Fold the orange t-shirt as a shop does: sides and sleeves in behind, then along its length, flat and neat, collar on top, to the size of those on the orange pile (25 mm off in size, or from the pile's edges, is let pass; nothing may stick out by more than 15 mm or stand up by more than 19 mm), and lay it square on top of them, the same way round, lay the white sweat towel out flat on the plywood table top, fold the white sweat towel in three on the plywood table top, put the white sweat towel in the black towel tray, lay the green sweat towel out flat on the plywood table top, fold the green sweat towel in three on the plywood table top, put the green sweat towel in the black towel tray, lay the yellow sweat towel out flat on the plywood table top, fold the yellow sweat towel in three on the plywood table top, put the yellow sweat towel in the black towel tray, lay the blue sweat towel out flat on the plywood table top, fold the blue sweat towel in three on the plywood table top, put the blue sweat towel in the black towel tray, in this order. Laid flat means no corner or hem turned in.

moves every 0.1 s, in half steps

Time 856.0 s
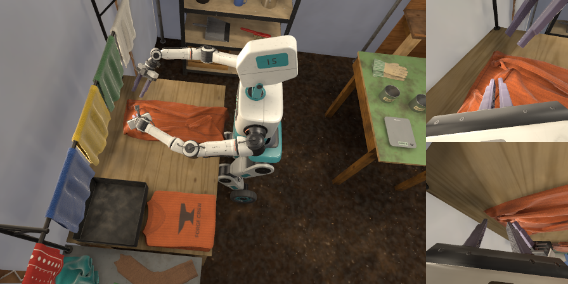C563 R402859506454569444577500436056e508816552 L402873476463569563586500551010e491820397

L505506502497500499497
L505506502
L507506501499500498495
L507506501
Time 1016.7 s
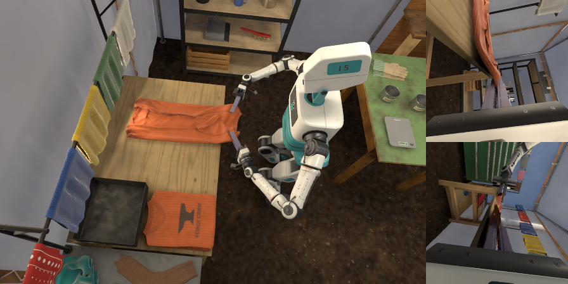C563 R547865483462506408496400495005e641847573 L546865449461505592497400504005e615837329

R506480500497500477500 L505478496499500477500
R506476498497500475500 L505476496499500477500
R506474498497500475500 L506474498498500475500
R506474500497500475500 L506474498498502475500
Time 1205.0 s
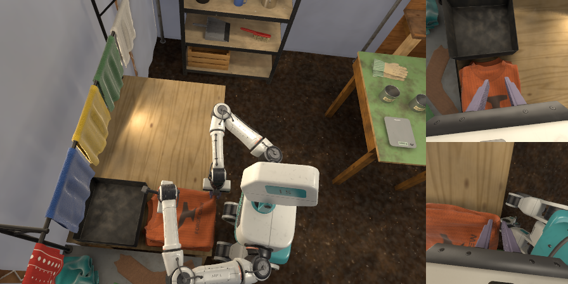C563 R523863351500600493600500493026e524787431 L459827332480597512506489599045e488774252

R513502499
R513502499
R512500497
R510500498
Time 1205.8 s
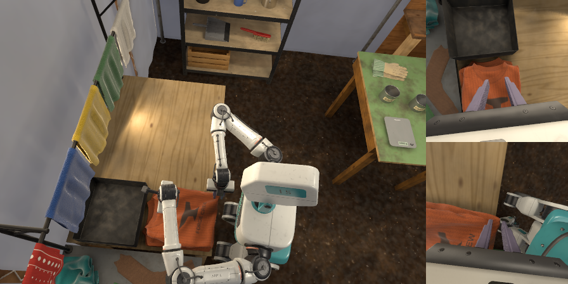C563 R527864351500600493600500493026e524787430 L459827332480597512506489599045e488774252

hold
R500500500
hold
R500496500
R501486502
R501476504500500500504
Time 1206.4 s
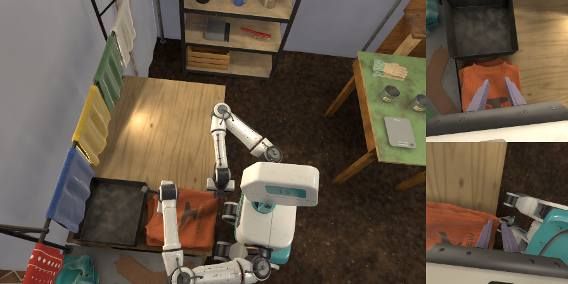C563 R527862351500600493600500493026e524786430 L459827332480597512506489599045e488774252

R502470506
R499468509498498501508
R498470512494498500500
R497472519489500500514
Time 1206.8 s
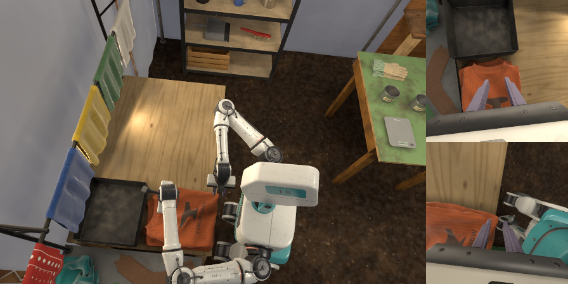C563 R527855353499599490600500494040e528784434 L459827332480597512506489599045e488774252

R493472525487500501500
R487474531487500501505
R482476535485500500500
R479476539485500500506
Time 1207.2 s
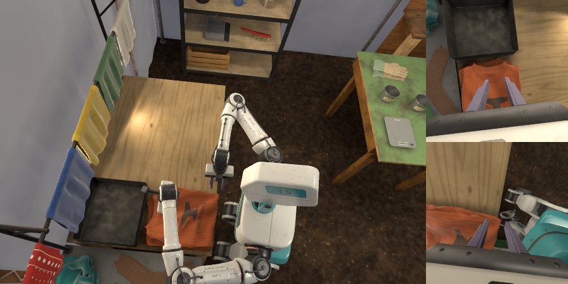C563 R524849360499598479600500494051e542787446 L459827332480597512506489599045e488774252

R477478539486500502500
R476482538486500502505
R477486533486500502500
R474486532487500501504
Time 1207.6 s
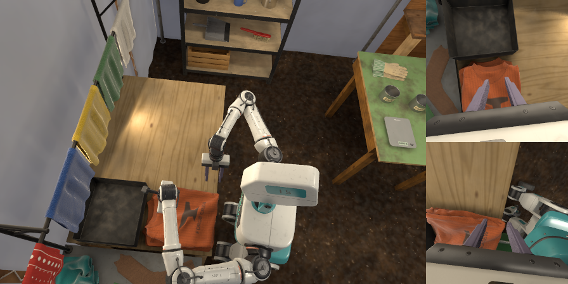C563 R519845368498595468600500494060e556792454 L459827332480597512506489599045e488774252

R473486530487500501500
R473488530487500501504
R473490528489502500500
R472492526489502500504e521500504
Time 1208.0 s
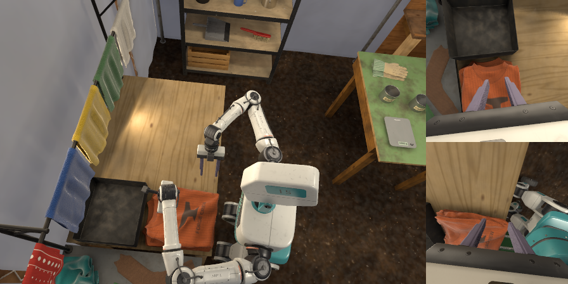C563 R513843374498591459600499494068e563795457 L459827332480597512506489599045e488774252

R473494524492500501500
R475496523492500501500
R478498520492500501500
R483498516
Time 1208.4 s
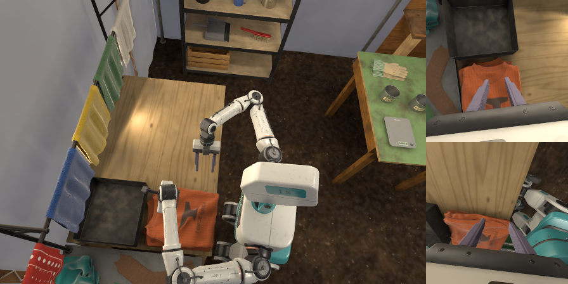C563 R508842379498588453600500494068e566795457 L459827332480597512506489599045e488774252

R490498508498500501500
R496500501498500501503
hold
hold
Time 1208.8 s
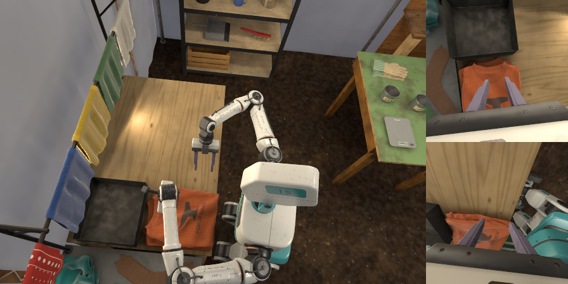C563 R507842380497588453600500494071e567796458 L459827332480597512506489599045e488774252

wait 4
R501500497
hold
R499500498
hold
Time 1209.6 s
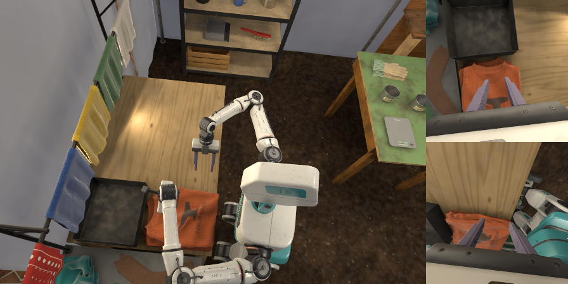C563 R507842379497588453600500494071e567796457 L459827332480597512506489599045e488774252

hold
R490496497504500499497 L496504491500500500497
R481494495506500500495 L495508483497500499500
R475494491506500500500 L493512477
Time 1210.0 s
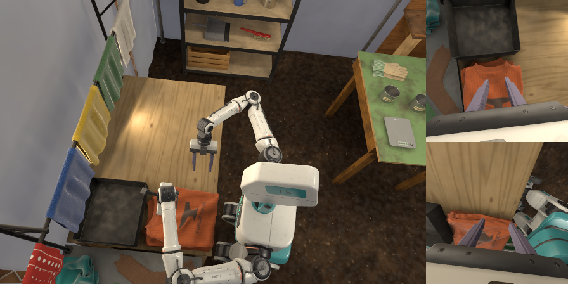C563 R504841379498589455600500494066e563795457 L459828330480597511506490599045e488774251

R475494491506500500494 L493512477499500496500
R472494490506500500500 L494512474499500496500
R470496489509500501497 L493514473497500497500
R470496489509500501500 L491516473497502497500
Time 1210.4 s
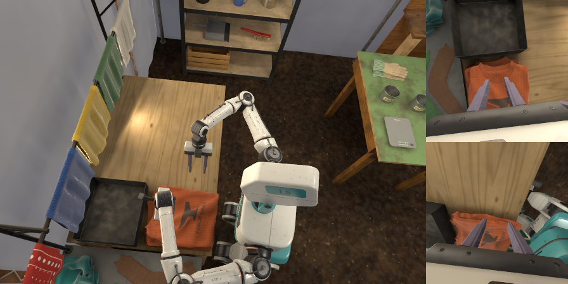C563 R498840376498592460600500495061e555793454 L457831324483598509506492599042e488776247

R467496487509502501497 L491516473497502497497
R464496486509502501500 L493516473496500495500
R464498485510500498497 L493516473
R464500485510500498500 L491518473496500495500
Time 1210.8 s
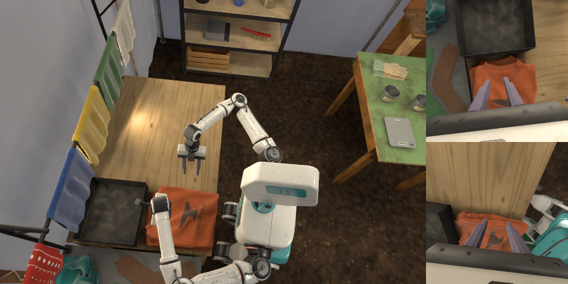C563 R490839373499594467600499494055e545790448 L455834318485599507506494600039e488779243

R465500482511500500497 L493518473496500495500
R465498482512500502500e459478467 L494518474496500495500
R462498481511500500497 L495518478497500497496
R461500479511500500500 L496520480498500494500
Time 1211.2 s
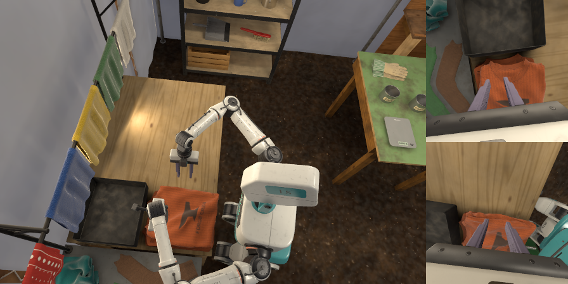C563 R482839369499597475600499494049e535786441 L454838313489599504506496600039e488781241

R461504477511500500500 L497520482498500494495
R459506473513500501500 L497520482498500494500
R458508472513500499497 L497518482499500496500
R455510469511500500500 L498518484499500496500
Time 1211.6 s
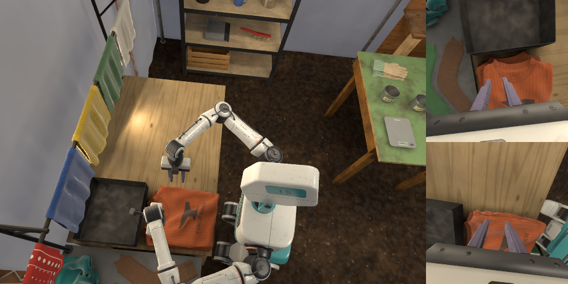C563 R473840363500599484600499494046e525784430 L454842309493600503506497600034e488783239

R457514468511500500500 L497518486498500494500
R459518469512500502500 L497518486498500494500
R462520470512500502496 L497518488499500496497
R468520474511500500500 L498518490497500497500
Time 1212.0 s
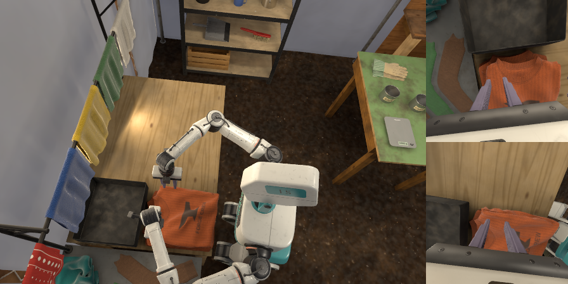C563 R465844356500600493600499494042e517784418 L453847306496600502506499600034e488785238

R475520480511500500500e479496454 L499520492497500497496
R481522486509500501500 L500522494499500496500
R487520490509500501500 L500522496499500496500
R494524496 L499522498
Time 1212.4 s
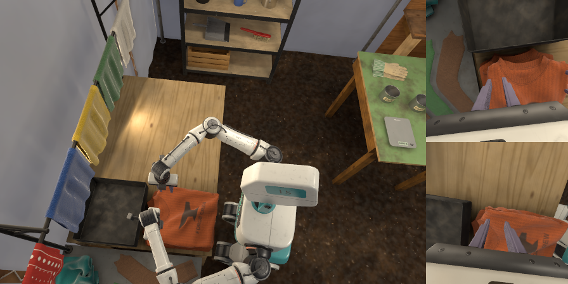C563 R461849353501600500600499494042e513784409 L453851305499600500506500600030e488787238

R499526498503500501500 L500524500499500498500
R500528500 L500526500
R500530500 L500526500
R500532500 L500526500
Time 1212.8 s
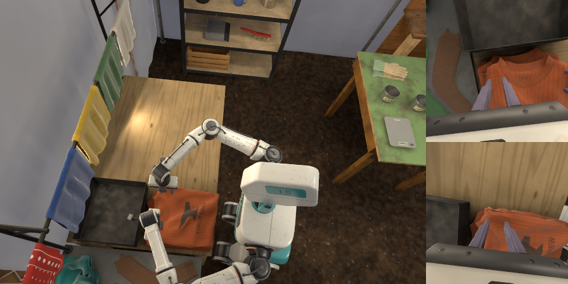C563 R461855353500600500600500494042e512787409 L453857305500600500506500600030e487790238

R500532500 L500526500
R500530500 L500524500
R500526500500500500497 L500520500
R500516500500500500496 L500512500
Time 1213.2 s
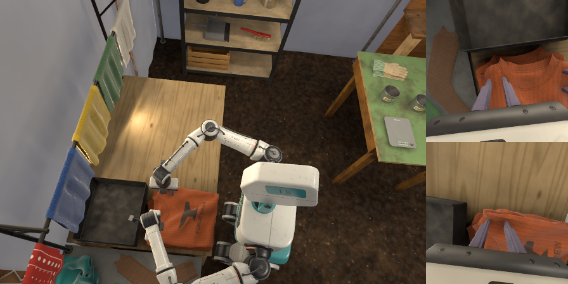C563 R461861353500600500600500494042e511790409 L453862305500600500506500600030e487792238

R500506500500500500508 L500506500
hold
hold
hold
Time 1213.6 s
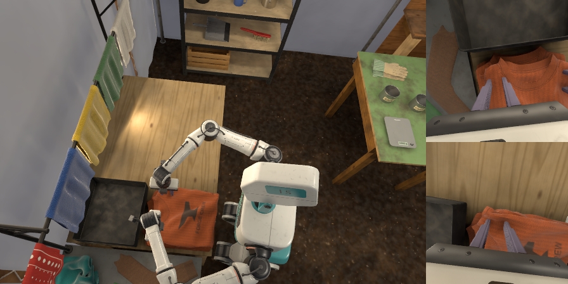C563 R461862353500600500600500494040e511791409 L453862305500600500506500600030e487793238

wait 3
R500502500 L500502500
L500504500
R500504500 L500506500
hold
hold
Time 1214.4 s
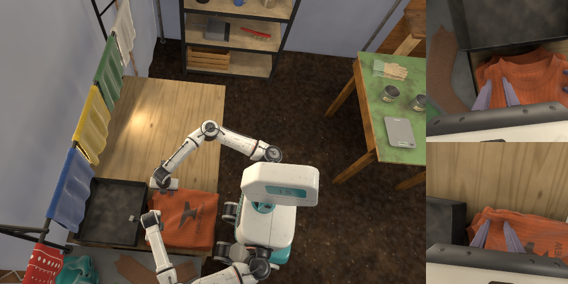C563 R461862353500600500600500494040e511791409 L453863305500600500506500600030e487793238

R500502500 L500504500
hold
R500504500
hold
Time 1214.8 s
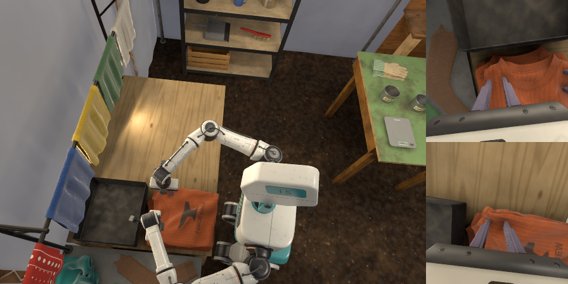C563 R461862353500600500600500494040e511791409 L453863305500600500506500600030e487793238

R499502498 L499504498
R496502495 L499504496
R495502493 L498504494
R495504493 L497502493
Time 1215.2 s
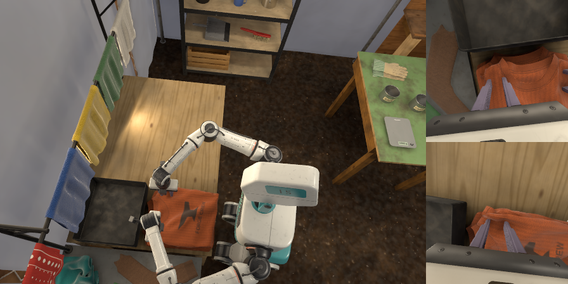C563 R461863353500600500600500494040e511791408 L453863304500600500506500600030e487793238

R495504493 L499504492
R495502493 L499504492
R495502493 L499504492
R495504493 L499504492
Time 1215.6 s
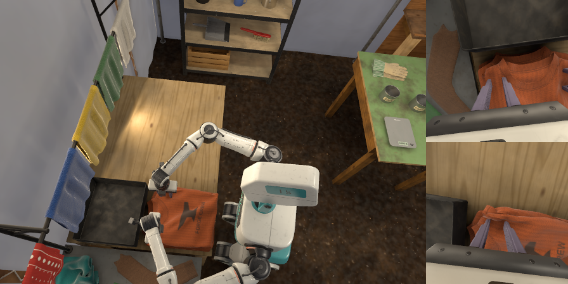C563 R460863351500600500600500494040e510792406 L453864303500600500506500600030e488793236

R495504493 L499504492
R495502493 L497504493
R495500493 L497504493
R495502493 L499504492
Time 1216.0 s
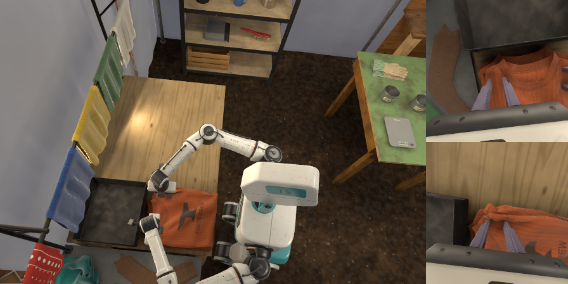C563 R459863350500600500600500494040e510792405 L452864302500600500506500600030e488794235

R495504493 L498504490
R495504493 L498506490
R496504495
R497502497 L498504494
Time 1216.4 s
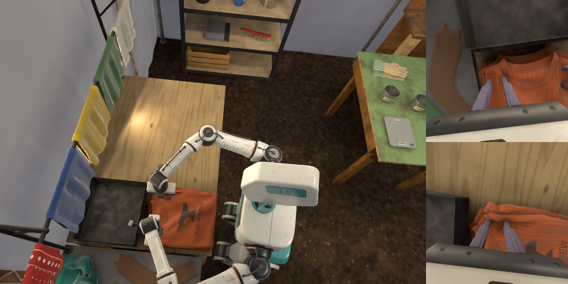C563 R458864349500600500600500494040e509792403 L452864301500600500506500600030e488794234

hold
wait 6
R498502501 L499506498
R499504503 L498506501
R500504504 L499504503
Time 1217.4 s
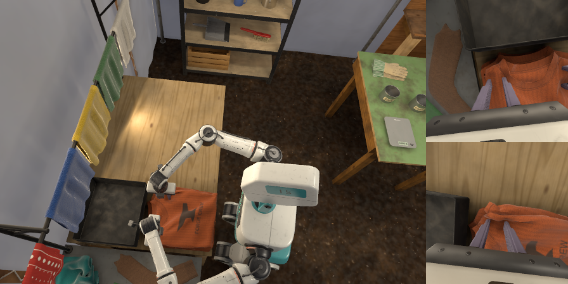C563 R458864349500600500600500494040e509793403 L452864301500600500506500600030e488794235

R499504507 L500506504
R499504507 L500506504
R499504509 L499504507
R499504509 L499504509
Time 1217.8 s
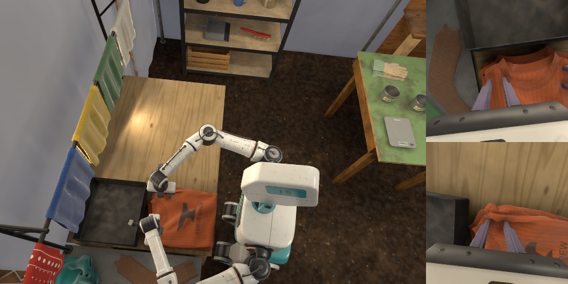C563 R458864350500600500600500494040e509793404 L452864301500600500506500600030e488794235

R499504509 L499506509
R499504509 L501506508
R499504509 L501504508
R500506511 L499504509
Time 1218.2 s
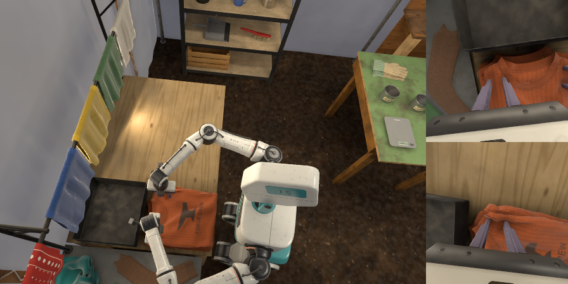C563 R458864351500600500600500494040e510793405 L452864303500600499506501600030e487794237

L499506509
R501504508 L501506508
hold
L500504504
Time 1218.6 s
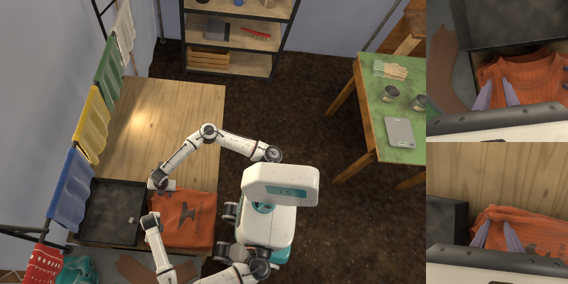C563 R458864352500600500600500494040e510793406 L452864304500600499506501600030e487794237

hold
hold
R499494503 L500496504
R499482503 L500486504502502499500
R501474502 L500478504
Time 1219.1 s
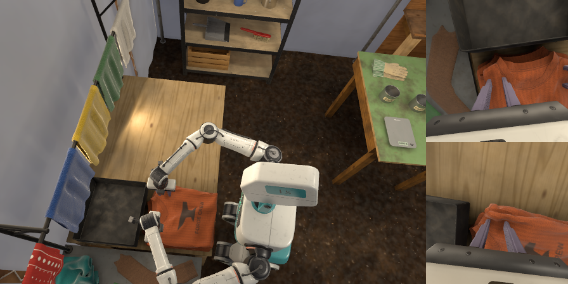C563 R458862353500600500600500494040e510792406 L452863304500600500507500600030e487793237

R500468500 L500472500
R500468500 L500474500
R500470500500502500504 L500478500500500500503
R500474500496502501500 L500486500502500499503
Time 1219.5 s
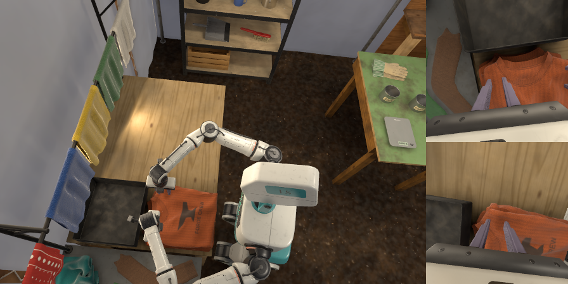C563 R458855353500600500600500494040e511789406 L452857304500600500507500600030e487791237

R501476502492500501509 L500492500504500500505
R504480509489500500500 L501496497504500500500
R506480515487500499505 L502496495504500499507
R510480520485500500500 L503496492504500499500
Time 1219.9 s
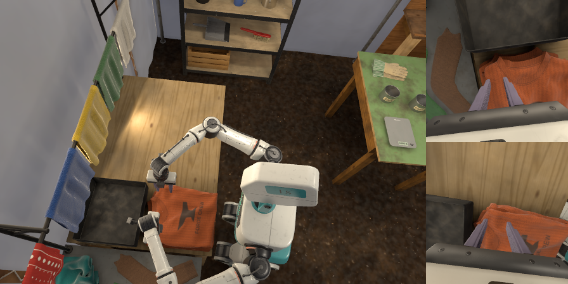C563 R459850355500600491600500494054e513788412 L453856303500600504506496600037e488791235

R512482525486500502505e525500550 L503498490504500500503
R513484532486500502500e527498552 L504498488504500500500
R515486533486500502505 L504498488506500500500
R516490534487500501500 L504500488
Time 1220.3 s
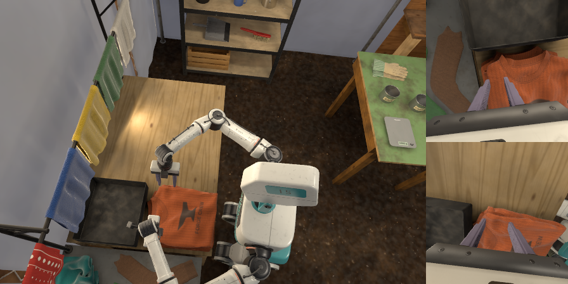C563 R462847362498598480600501493064e519789423 L454856301500600508506492600040e490792231

R517492536487500499503 L506500487504500499504
R514494535488500498500 L506500487504500499500
R514496535491500499503 L504500488
R515498531492500501500 L504500488503500501500
